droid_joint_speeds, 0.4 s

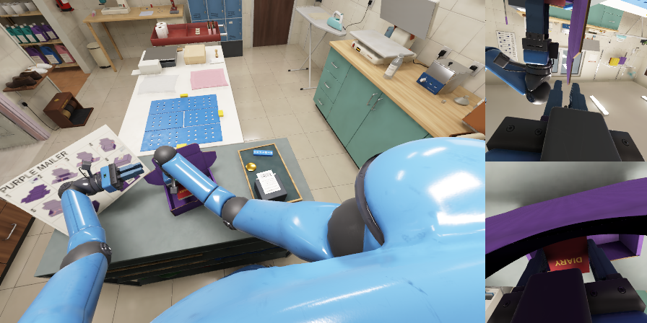R joints -29 35 69 -1 -105 29, 557 36 107, -1 -1 -100, -1 -100 1, 67. L joints 18 38 47 88 -105 82, 624 158 243, 5 -100 -3, 100 5 5, 16. Torso joints 760. Base. Camera 87 -48 819, 55 -24 -80, -42 -91 -1

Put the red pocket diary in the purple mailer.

[-0.05, 0.08, -0.18, 0.00, 0.11, -0.02, 0.33, -0.01, 0.08, -0.16, 0.03, -0.03, 0.02, 0.83, 0.000, 0.000, 0.000, 0.000]
